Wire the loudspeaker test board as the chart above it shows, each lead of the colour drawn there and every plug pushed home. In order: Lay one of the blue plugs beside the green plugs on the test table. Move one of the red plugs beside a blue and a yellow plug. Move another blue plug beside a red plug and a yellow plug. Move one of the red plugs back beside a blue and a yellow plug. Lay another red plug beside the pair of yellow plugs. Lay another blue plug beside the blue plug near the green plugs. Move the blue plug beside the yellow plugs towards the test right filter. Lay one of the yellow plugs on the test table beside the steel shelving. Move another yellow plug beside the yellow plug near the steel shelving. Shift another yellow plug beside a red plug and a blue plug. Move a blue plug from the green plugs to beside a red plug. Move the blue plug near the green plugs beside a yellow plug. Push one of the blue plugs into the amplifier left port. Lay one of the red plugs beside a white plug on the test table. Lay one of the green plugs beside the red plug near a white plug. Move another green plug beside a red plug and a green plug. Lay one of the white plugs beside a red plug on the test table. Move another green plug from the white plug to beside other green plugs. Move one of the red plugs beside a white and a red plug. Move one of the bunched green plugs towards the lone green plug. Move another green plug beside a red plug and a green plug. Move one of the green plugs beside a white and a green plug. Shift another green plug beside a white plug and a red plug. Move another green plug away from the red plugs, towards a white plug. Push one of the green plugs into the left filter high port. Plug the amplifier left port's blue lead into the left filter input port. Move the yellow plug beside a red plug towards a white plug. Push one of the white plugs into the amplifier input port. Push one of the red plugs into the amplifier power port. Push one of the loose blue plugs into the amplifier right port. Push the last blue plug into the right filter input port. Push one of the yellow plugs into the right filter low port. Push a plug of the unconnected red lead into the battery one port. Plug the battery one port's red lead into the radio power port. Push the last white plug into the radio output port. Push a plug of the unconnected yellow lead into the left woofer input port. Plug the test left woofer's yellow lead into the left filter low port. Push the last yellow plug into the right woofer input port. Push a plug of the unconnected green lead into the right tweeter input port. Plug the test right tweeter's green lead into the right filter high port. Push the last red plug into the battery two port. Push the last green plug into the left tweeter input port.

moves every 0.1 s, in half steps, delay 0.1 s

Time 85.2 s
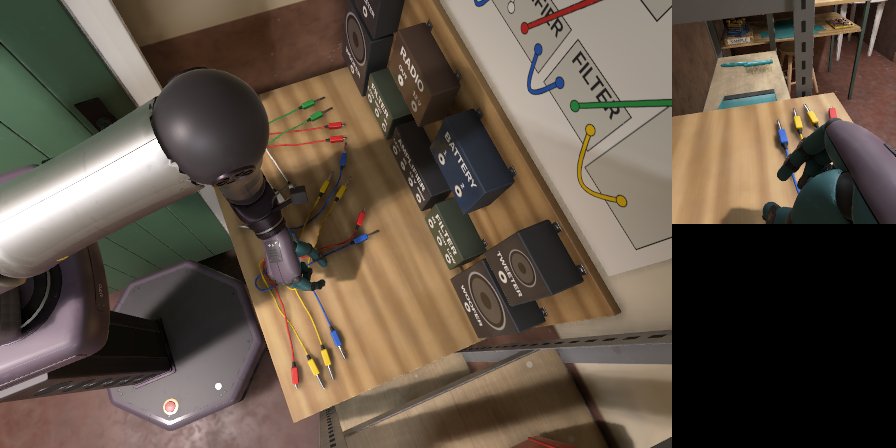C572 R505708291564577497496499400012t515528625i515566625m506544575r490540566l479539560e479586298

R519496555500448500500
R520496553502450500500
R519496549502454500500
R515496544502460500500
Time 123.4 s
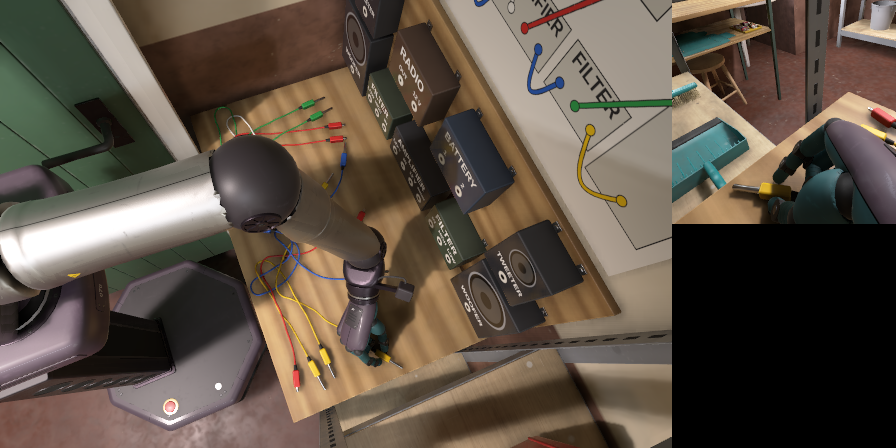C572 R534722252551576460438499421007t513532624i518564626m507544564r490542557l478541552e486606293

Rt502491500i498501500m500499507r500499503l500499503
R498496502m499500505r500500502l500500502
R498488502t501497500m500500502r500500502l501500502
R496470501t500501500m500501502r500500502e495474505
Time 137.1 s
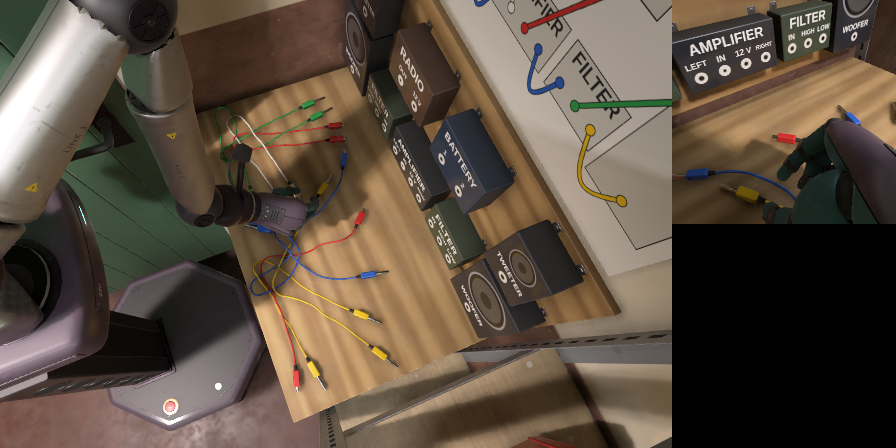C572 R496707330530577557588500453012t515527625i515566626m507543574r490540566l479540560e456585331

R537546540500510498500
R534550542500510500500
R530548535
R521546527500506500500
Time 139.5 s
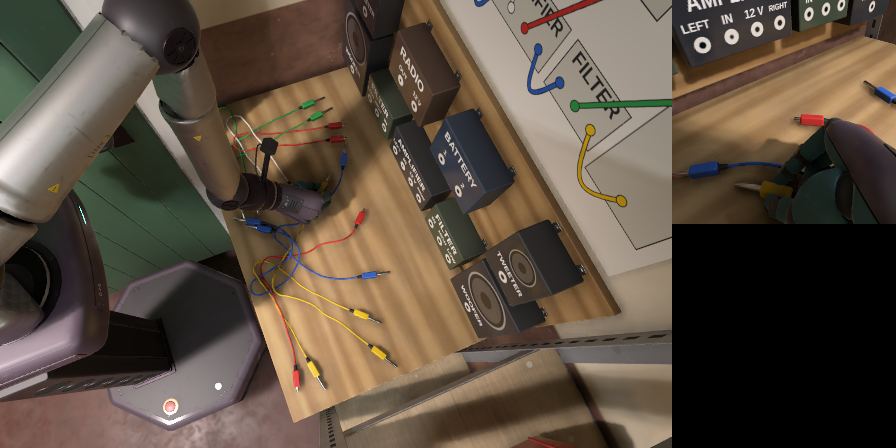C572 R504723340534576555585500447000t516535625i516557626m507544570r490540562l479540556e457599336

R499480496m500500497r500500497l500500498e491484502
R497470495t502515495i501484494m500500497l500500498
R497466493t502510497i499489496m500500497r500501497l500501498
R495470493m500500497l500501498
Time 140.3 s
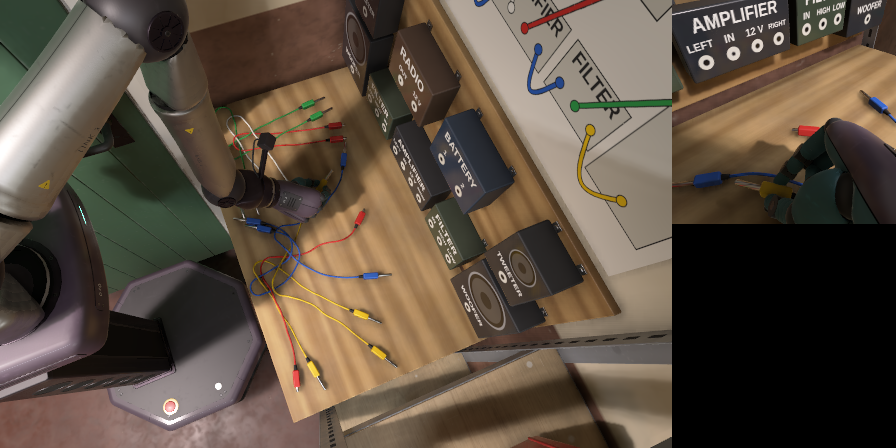C572 R504717339534577555585500447001t517535625i516558626m507544563r490541556l478542551e456593335

Rr499502500
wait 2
R501498494500504500500
R507498487500510500500
R515498479500520500500
R523500470500530500500
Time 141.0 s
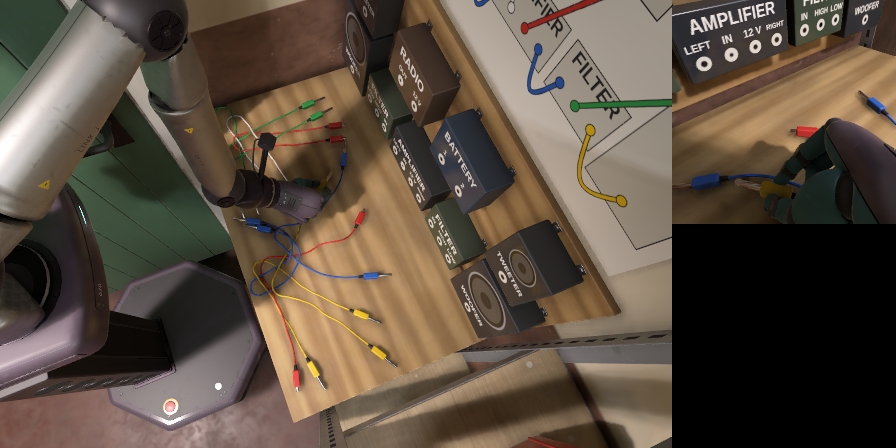C572 R504717338535577554584500446001t517535625i516558626m507545563r490543556l478542551e456593335

R529502467500538500500
R535506468500542500500
R538512475500540500500
R538518483500536500500
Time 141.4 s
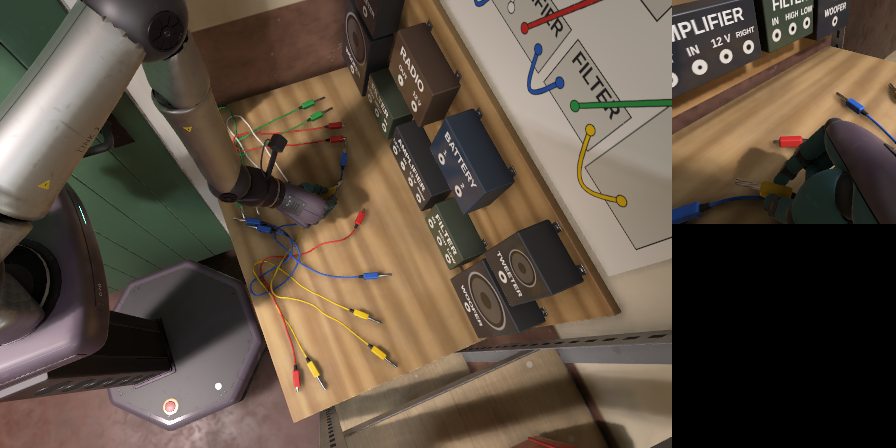C572 R509717334544577547573500432001t517535625i516558626m507545563r490543556l478542551e456593335

R532522492500526500500
R527524499500516500500
R520520504
R513516505t500508498i501492498
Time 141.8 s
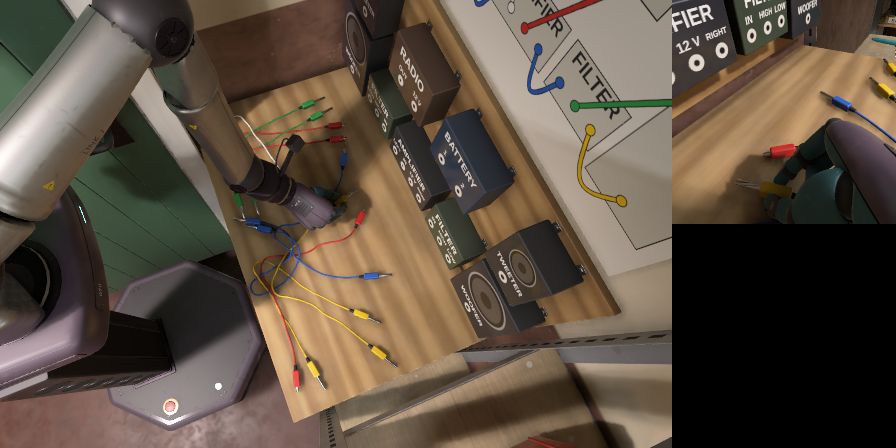C572 R514720332551577539561500421001t517535625i516558626m507545563r490543556l478542551e456596336

R508510502t500503499i500497499
Rt500499500i500501500
Rt501497500i500503500
Rt500495500i499505500
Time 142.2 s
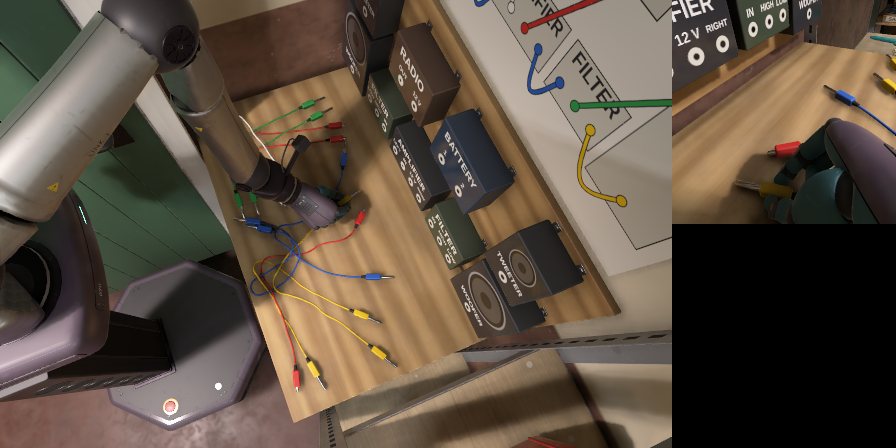C572 R516723333551577539560500420003t516534625i516559626m507545563r490543556l478542551e457599336

Rt499492499i499509499m500499505r500498503l500498504
Rt499495500i499509499m500499504r500499503l500499503
Rt499498500i499508499m500499508r500498506l501498506
R498498498i500502500r500499503l501500503
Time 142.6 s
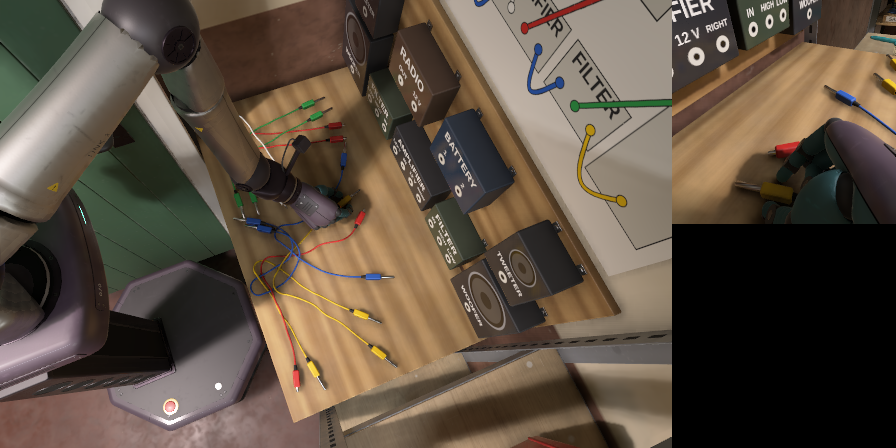C572 R516723333551577539560500420013t516527624i515566625m507544566r490542559l478540554e457599336

R498490498t499502499m499500506r500499506l501499505
R498480498t499506499i501494500m499500503r500499503l501500502
R495458495t500511497i501490498m500500499r501500500l500500499
R491440492t501514496i502486496m500500497r500500497l501500497e480444496
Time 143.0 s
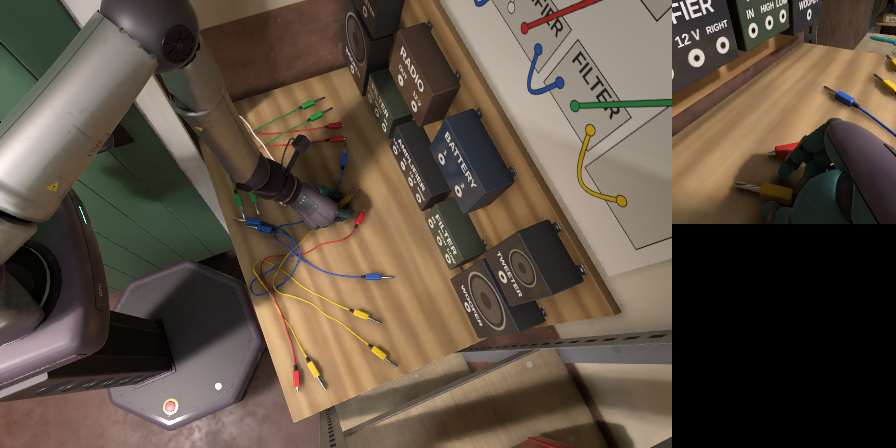C572 R516722333551577539560500420012t515529624i515568625m506543573r490540565l479539559e457598336

R488434489t500495501i500502501m500500502r500500502l500500501
R488440489i499506502m500500502r500500502l500500502
R489460492r500500502l500500502
R495478495m500501501r500500501l500500501
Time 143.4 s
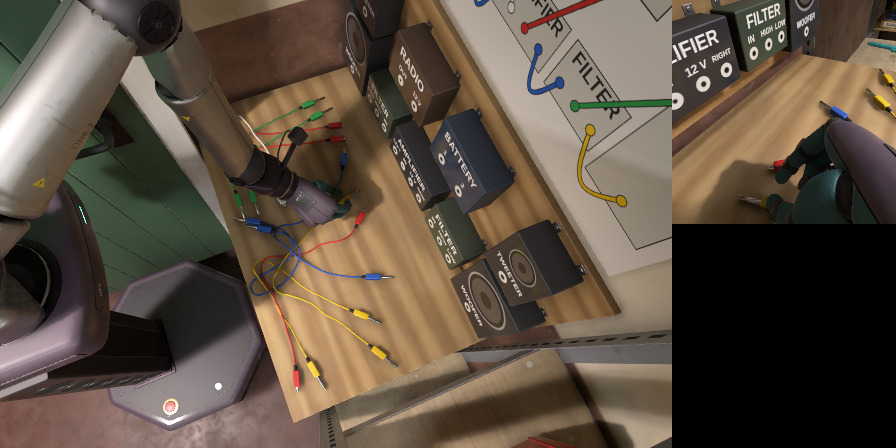C572 R515713332551577539560500420007t515532624i516564625m506543573r490540565l479539558e454589335

hold
hold
hold
R497498495500496500500
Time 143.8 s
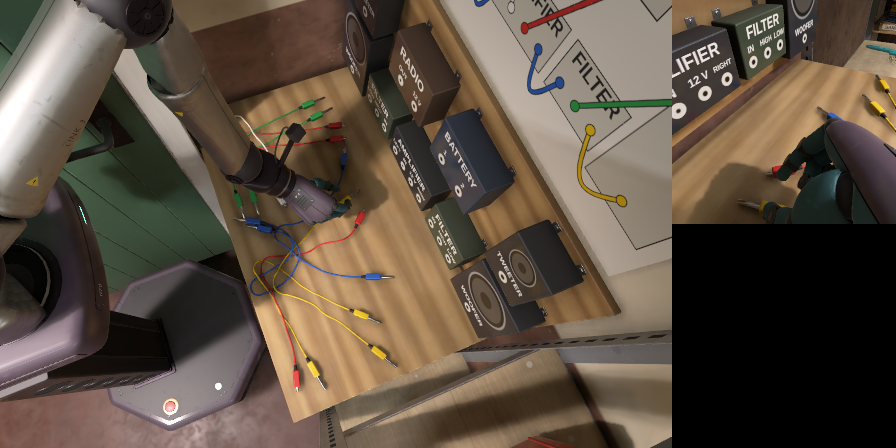C572 R514710331551577539560500420012t515528624i515566625m506544574r490540566l478539559e453586334

R495498495500492500500
R492496490500482500500
R490494488500472498500
R487494485500462498500
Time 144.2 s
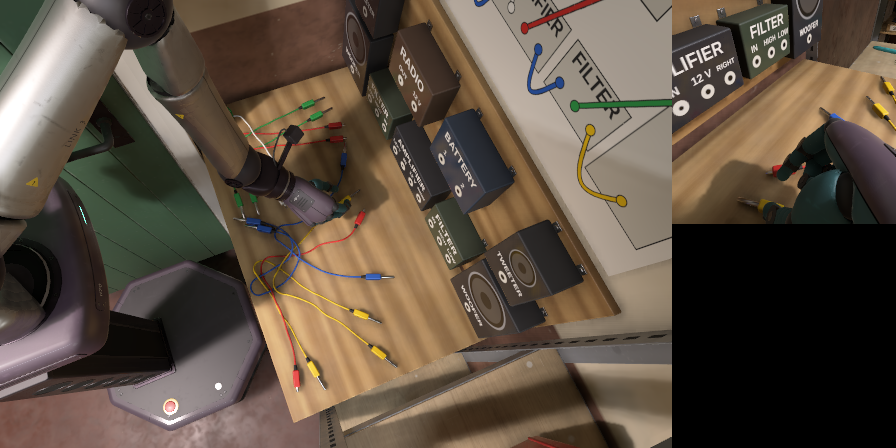C572 R514710331549577541564500424012t515528624i515566625m506544574r490540566l478539559e454586334

R483494484500456500500
R481494484502452500500
R479494483502450500500
R479494483502448500500
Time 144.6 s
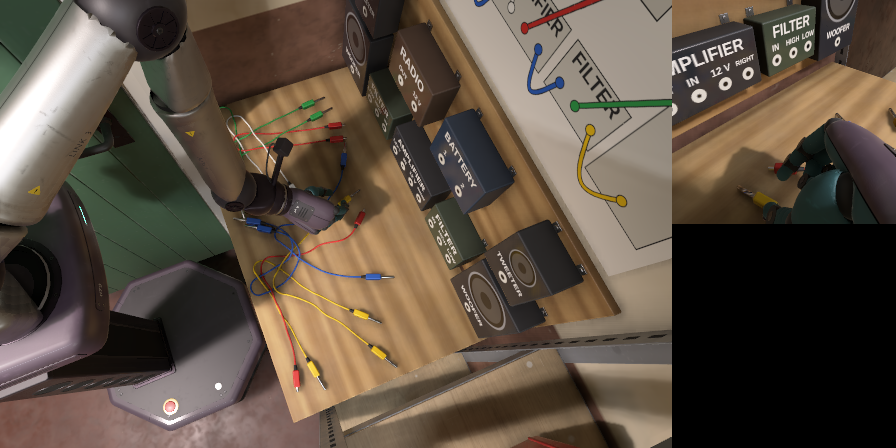C572 R511709329539577551580499440012t515528624i515566625m506544574r490540566l478539559e458586330

R479494483502448500500
R481494484500448500500
R481494484500448500500
R481494484500448500500e533504460
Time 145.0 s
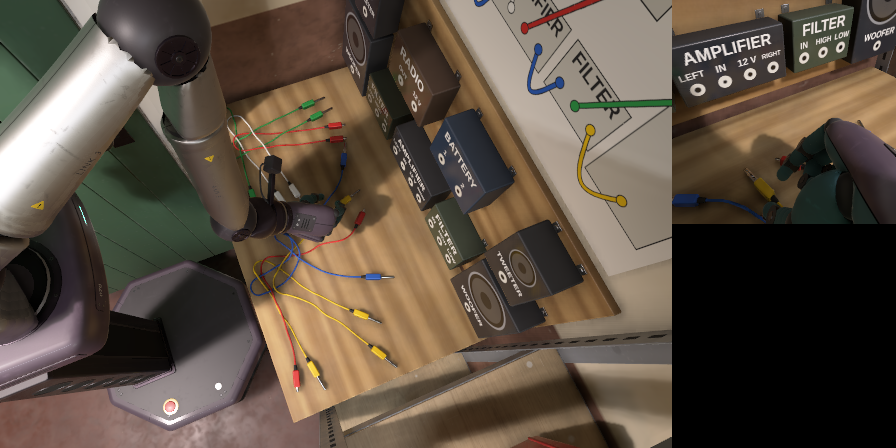C572 R508708327523577560593499464012t515528624i515566625m506544574r490540566l478539559e465586323

R479494483502448502500e530504461
R481492484502448502500
R480492486502448500500
R480492486500448500500
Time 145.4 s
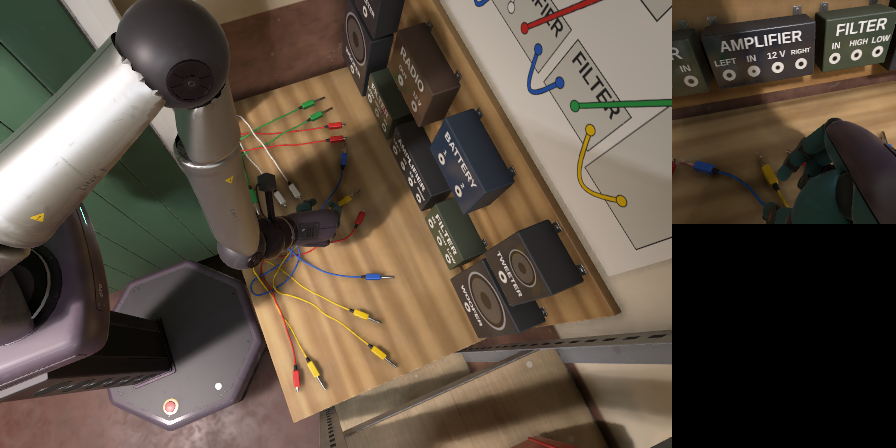C572 R504707325505577564600500491012t515528624i515566625m506544574r490540566l478539559e469586317

R480494486500448500500
R480494486500448500500
R482494486500448500500
R480494486500448500500e513512484
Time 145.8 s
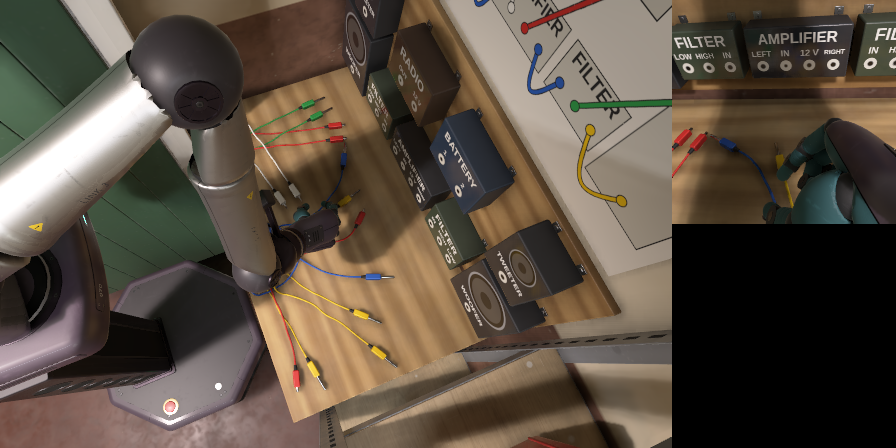C572 R501707324488577563598500519012t515528624i515566625m506544574r490540566l478539559e473587312

R482494486500448500500e510512490
R482494486500448500500e510514492
R485494485500448500500e510514492
R487494483502448502500e512516492
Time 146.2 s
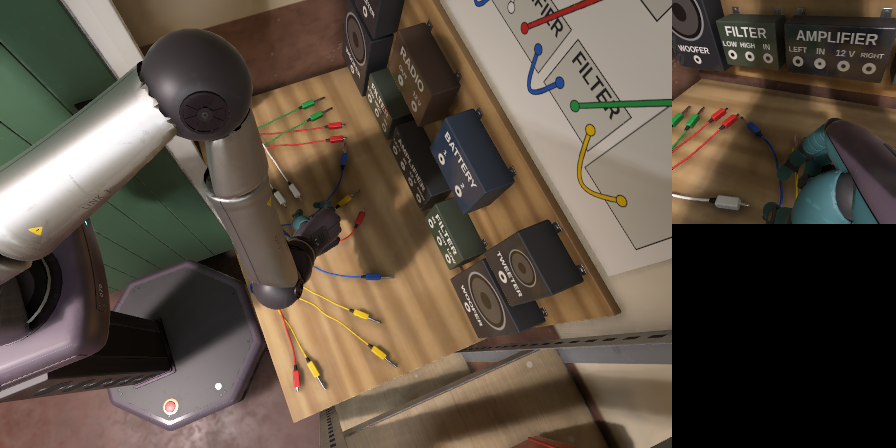C572 R498706322471577557589500546012t515528624i515566625m506544574r490540566l478539559e475588310

R490496481500450502500
R494498480500450502500
R496498479500448500500
R497500477500448500500
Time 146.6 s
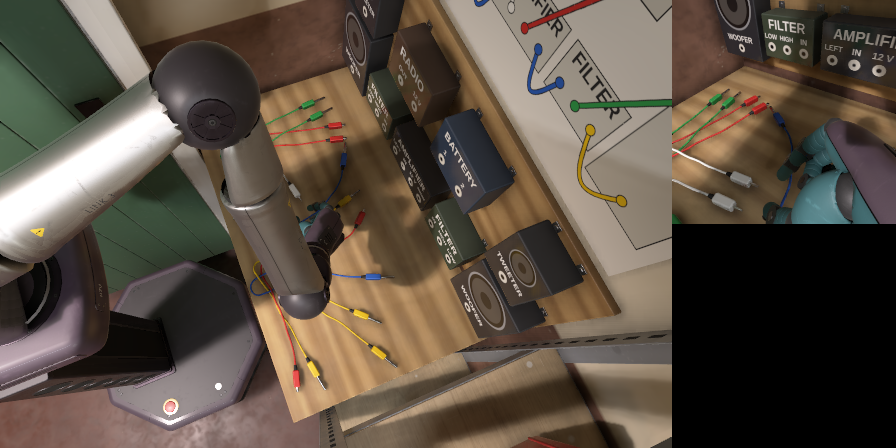C572 R496705319456577547573500568012t515528624i515566625m506544574r490540566l478539559e476591309

R494500478500448500500
R492500480500450500500
R487500483500450500500
R485502485500448500500
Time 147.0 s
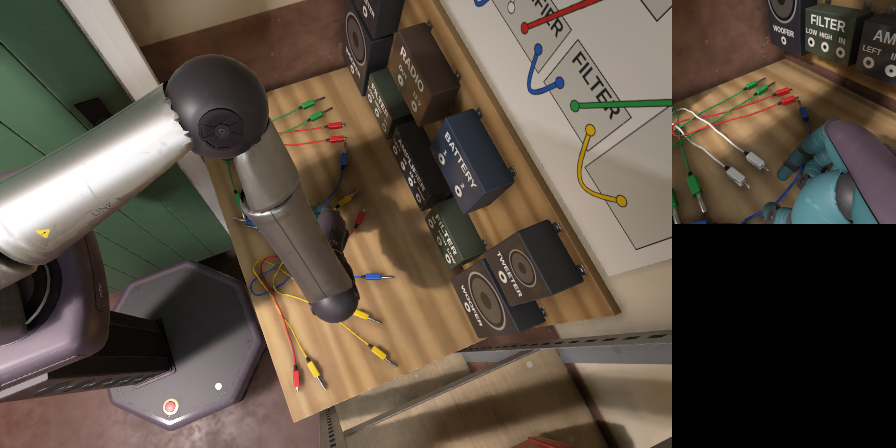C572 R495706315446577535555500584012t515528624i515566625m506544574r490540566l478539559e478595308

R482502486500448500500
R480504488500448500500
R480502488500450500500
R482502490500454500500
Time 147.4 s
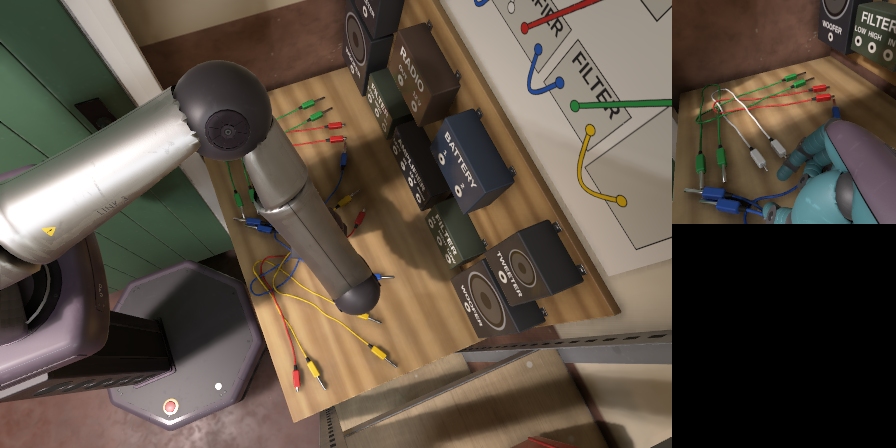C572 R492706312438577517526500597012t515528624i515566625m506544574r490540566l478539559e478599310

R484502490500458502500
R488502491500468502500
R489500494500476500500
R493500494500486500500
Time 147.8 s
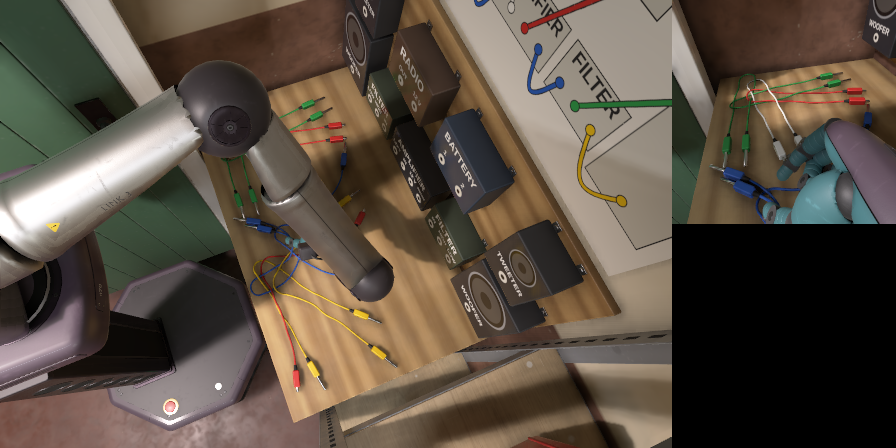C572 R489707311436576503505500600012t515528624i515566625m506544574r490540566l478539559e478602312

hold
hold
hold
R491504502501504496500t500502500
R482508507500510492500
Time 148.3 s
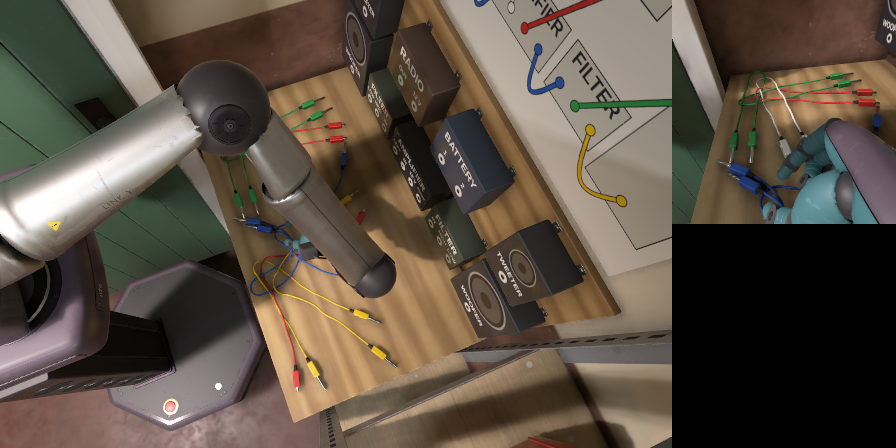C572 R489707310436576500500500600012t515528624i515566625m506544574r490540566l478539559e477602313

R465518513499520485500t500506499i500496499m500500499r500500499
R452526517498528479500t500501500i500501500m500499500r500500501
R443534519497532475500t500504499i500496499r500500499e476472526
R439538518497532473500t501507498i501493498m500500497r500500497l501500498e479478524
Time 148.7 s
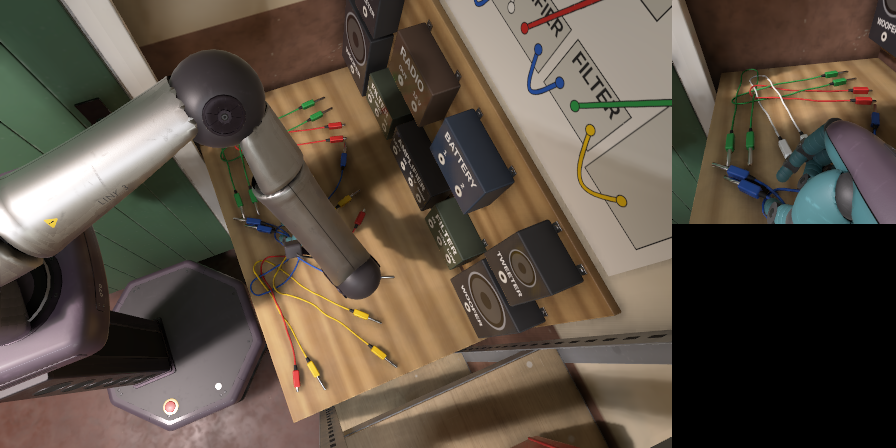C572 R485709312440580505509500600007t515531624i515564625m506544574r490540566l478539559e476600315

R446540515496526479500t501509497i501490497m500500497r500500497
R457540511497518483500t499496501i499504501m500500501r500500501l500500501
R473540505498510491500t499492502i499506502m500500502
R483536503m500500502
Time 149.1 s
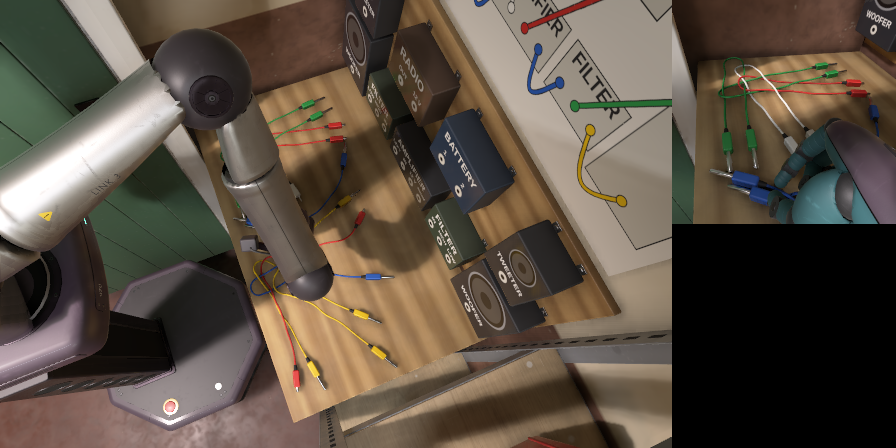C572 R477716315452587512523500597000t516537622i516558623m506543572r490540564l479539558e473597318

R492526500r500500501
R496518499m500500501
hold
hold
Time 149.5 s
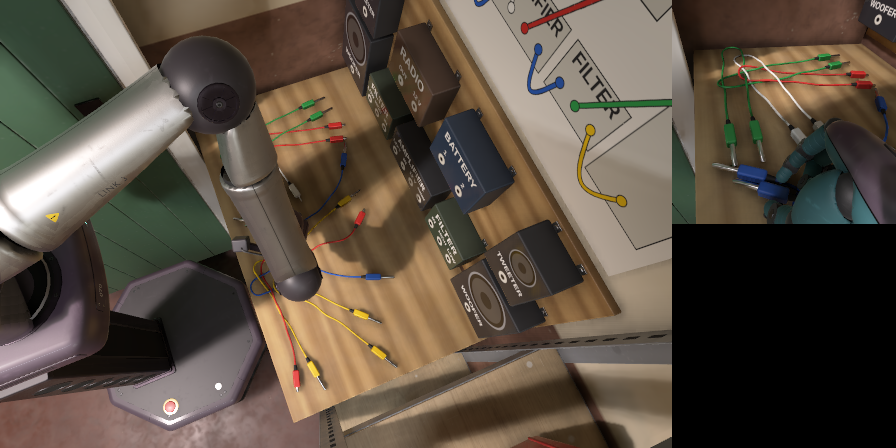C572 R475721316454588512525500597009t515529624i515564625m507543574r490540566l478539560e474600318

hold
Rt500505500i500497500
hold
Rt500505500i500497500
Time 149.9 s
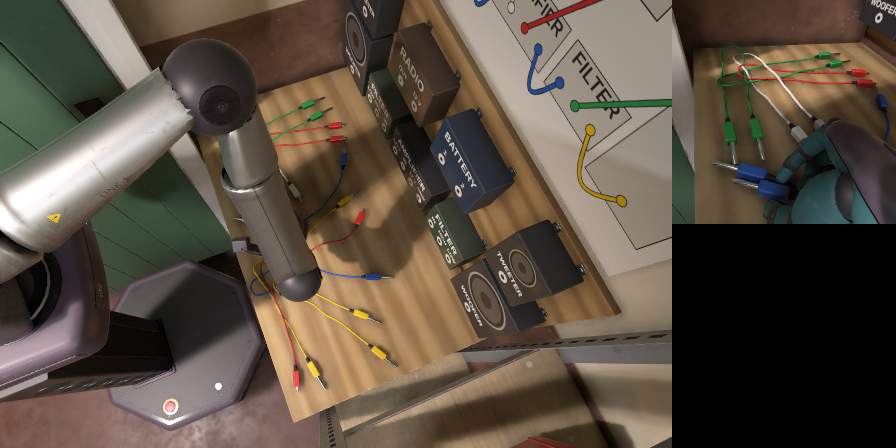C572 R475721316454588512525500597008t515530624i515564625m507543574r490540566l478539560e474601318

Rt500504500i500496500
Rt500504500
Rt500499500i500496500
Rt501506498i501495498
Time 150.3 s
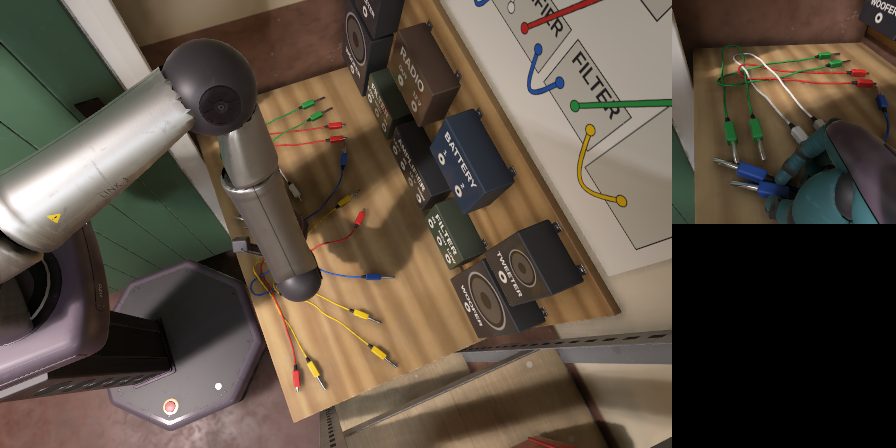C572 R475721316454588512525500597002t515535625i515560626m507543574r490540566l478539560e474601318

Rt501515495i502487495m500500497r500500498l501500498
Rt502523492i503480492r500500497
Rt503523492i504480492m500500497l501500497
Rt503522492m500500497r500500497
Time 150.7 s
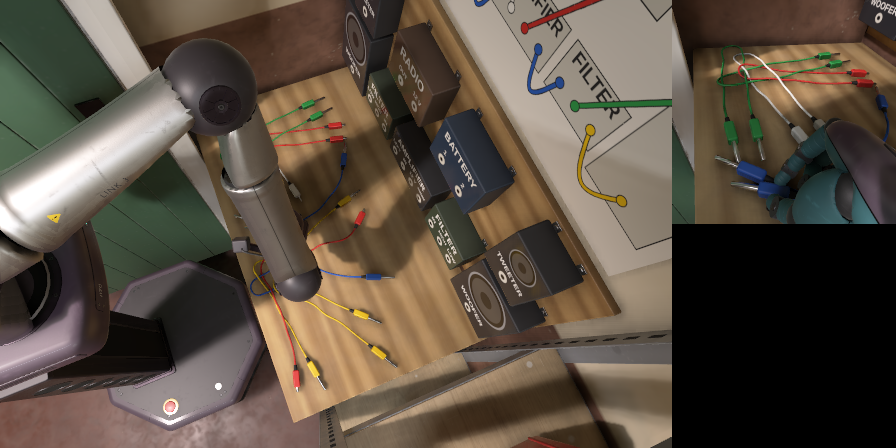C572 R475721316454588512525500597000t515536624i516559625m507543572r490540564l479539558e474601318

R498496498m500500497r500500497l501500497
R498490498m500500497r500500497
R500480498i499479491m500500497r500500497l500500498
R502470498m500500497r500500497l500500498
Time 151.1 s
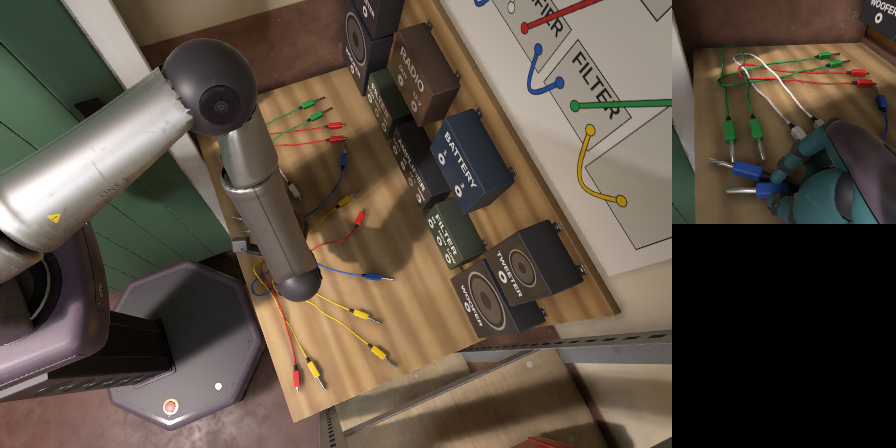C572 R475721316454588512525500597000t514538624i521559626m507543569r490540561l479539555e474601318

R504466499
R503470496m500500497r500501498l500501498
R503478496
hold
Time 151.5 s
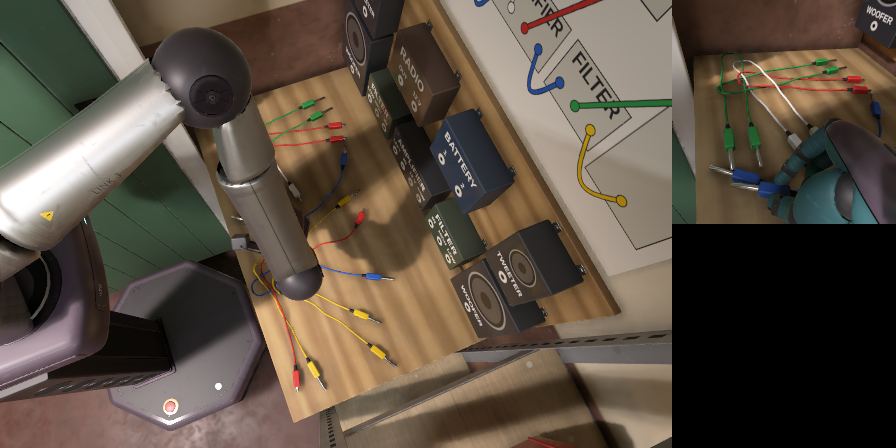C572 R476716316454588512525500597000t514537624i516559625m507544566r491540558l479540553e473597318

Rm500501498r499501499l500501499
hold
hold
R502496498500506500500m500501500r500502499l500501499
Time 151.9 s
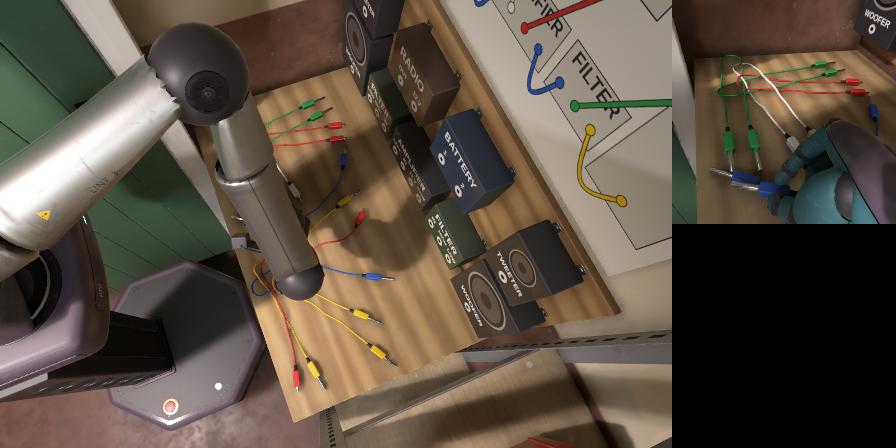C572 R476715316454588512525500597000t514537624i516559625m507545563r490541557l478541552e472596318

R506494499502514500500
R512492500502526500500
R518488502502536502500
R524488503502544502500
